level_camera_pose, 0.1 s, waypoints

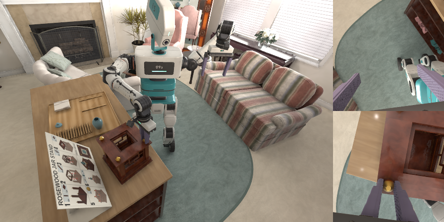R -78 695 527, 0 100 0, -69 0 72, 24. L 316 450 858, 0 100 0, -100 0 -9, 128. Base. Camera 1716, 4 67 74, 100 -6 0
R481674382500600500431500572024 L579612464500600500400500491128 B500500500

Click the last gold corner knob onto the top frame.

R481678382500600500431500572000 L579612465
